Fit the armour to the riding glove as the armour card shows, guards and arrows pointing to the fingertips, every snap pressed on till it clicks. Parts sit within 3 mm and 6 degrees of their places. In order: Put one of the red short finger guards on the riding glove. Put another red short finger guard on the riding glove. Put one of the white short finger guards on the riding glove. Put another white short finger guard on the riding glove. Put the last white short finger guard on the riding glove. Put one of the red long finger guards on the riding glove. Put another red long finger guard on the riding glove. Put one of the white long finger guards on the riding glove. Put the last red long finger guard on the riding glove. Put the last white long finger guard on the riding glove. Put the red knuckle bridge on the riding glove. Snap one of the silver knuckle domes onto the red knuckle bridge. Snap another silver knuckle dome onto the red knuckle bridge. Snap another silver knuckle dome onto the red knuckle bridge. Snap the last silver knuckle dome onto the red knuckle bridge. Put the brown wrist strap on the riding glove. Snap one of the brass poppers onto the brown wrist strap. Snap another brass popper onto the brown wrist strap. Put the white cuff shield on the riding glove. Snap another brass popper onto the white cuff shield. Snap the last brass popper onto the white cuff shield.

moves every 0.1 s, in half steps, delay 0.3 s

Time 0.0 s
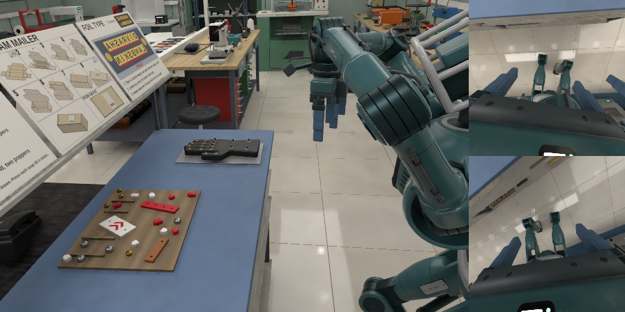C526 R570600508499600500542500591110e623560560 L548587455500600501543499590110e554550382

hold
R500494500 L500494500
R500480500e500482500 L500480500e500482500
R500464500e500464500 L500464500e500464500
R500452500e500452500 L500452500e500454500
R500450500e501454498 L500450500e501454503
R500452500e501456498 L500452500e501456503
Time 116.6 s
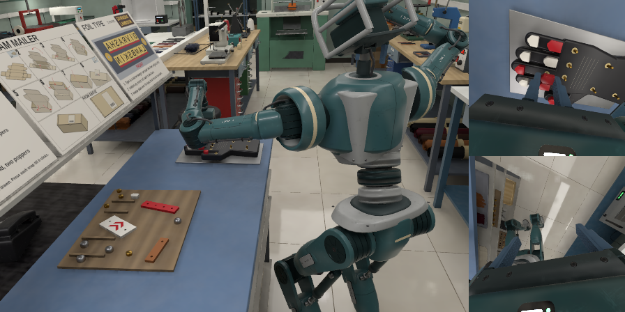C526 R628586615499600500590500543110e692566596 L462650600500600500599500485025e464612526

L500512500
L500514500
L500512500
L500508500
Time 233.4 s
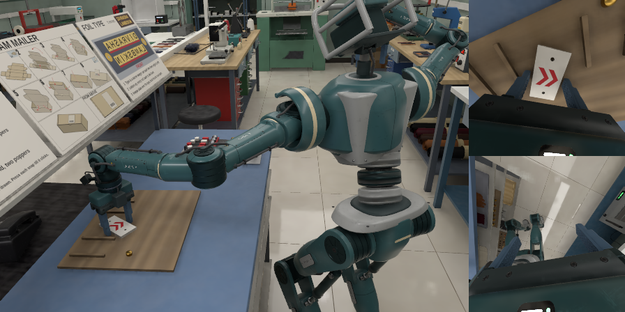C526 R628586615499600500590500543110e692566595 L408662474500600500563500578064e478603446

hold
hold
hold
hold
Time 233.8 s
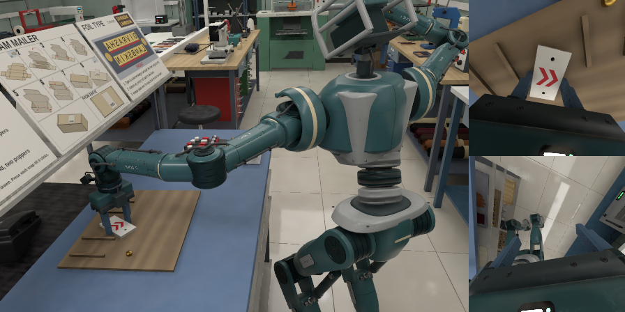C526 R628586615499600500590500543110e692566595 L408662474500600500563500578053e478603446

L500488500
L502472501500504500500
L506448508500520500500
L515434519500540500500
L533436542501560498500e503502497
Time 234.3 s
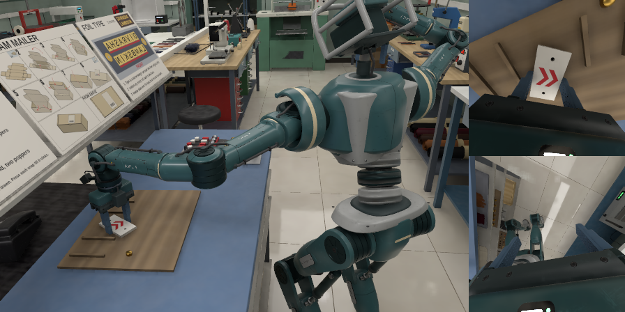C526 R628586615499600500590500543110e692566595 L408660474500600500563500578053e478603446

L553450565501572498500
L567472586501580498500
L577490594501582498500
L580498599501582498500
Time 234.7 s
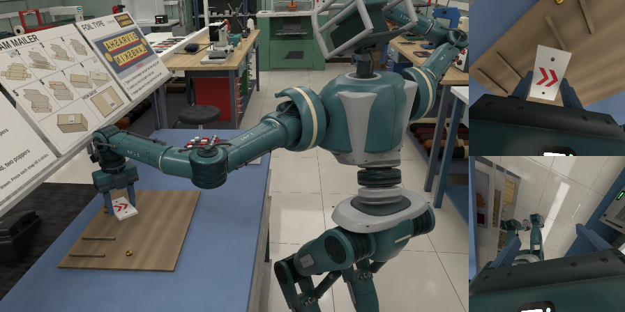C526 R628586615499600501590500543110e692566595 L413648480500600500585500553053e479602445

L579500601501580498500e488502513
L579500603501580498500
L581502603503582499500
L581502601503582499500
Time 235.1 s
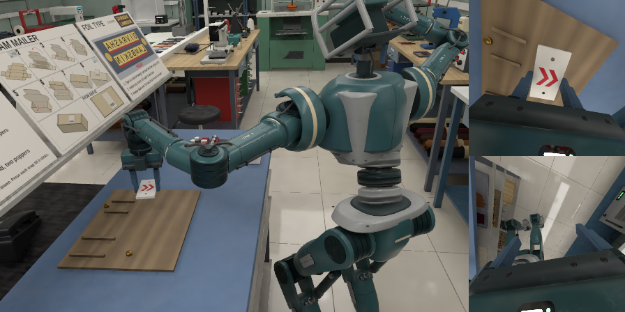C526 R628586615499600500590500543110e692566595 L429645500500600499600500497053e479601444

L580500599501580498500
L579500601501582498500
L579500601501580498500
L581500601501582498500
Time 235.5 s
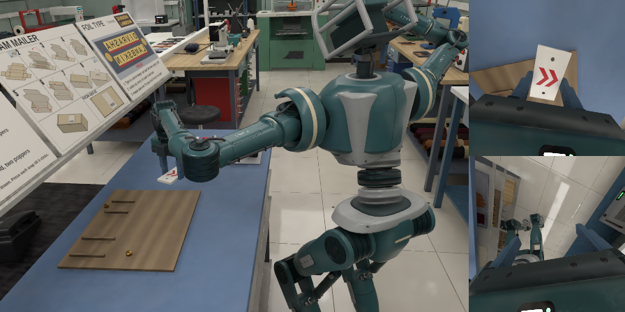C526 R628586615499600500590500544110e692566595 L444645518499600500586501448053e474600450

L580500599501580498500
L577500600501580498500
L579500601501580498500e470478608
L580500599503580499500e477476612
